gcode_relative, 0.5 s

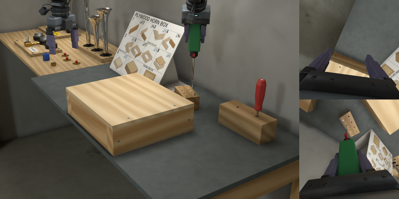R 636 -153 264, 23 24 -94, -72 70 0, 46. L 292 194 212, 0 0 -100, 98 18 0, 94. Base. Camera -329 -1126 612, 57 72 -40, 79 -62 0

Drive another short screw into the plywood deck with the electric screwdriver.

T1 G91 G1 X-3.0 Y3.5 Z7.9 A0.0 B0.0 C0.0 S36.5
